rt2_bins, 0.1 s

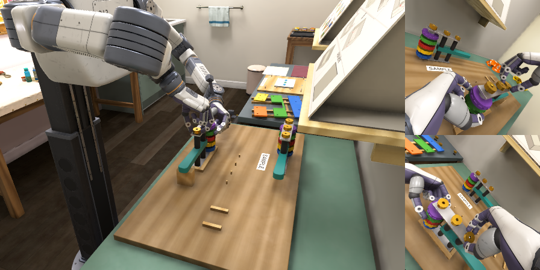R 373 15 160, 0 0 -100, 94 33 0, 21, tips 15 27 125, 24 62 126, 6 65 125, -10 40 66, -21 39 59. L 374 122 103, -23 -91 -34, -97 24 0, 32, tips 15 -14 124, 16 -77 126, 6 -45 63, -10 -43 56, -22 -42 51. Base. Camera 687 -747 567, -32 83 -46, 93 36 -1

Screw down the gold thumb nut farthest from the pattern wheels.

0 128 128 128 128 128 128 211 128 128 128 128 129 128 128 127 128 128 128 128 128 128 128 128 128 128 128 128 128 209 129 128 128 127 129 127 128 128 128 128 128 128 128 128 128 128 128 128
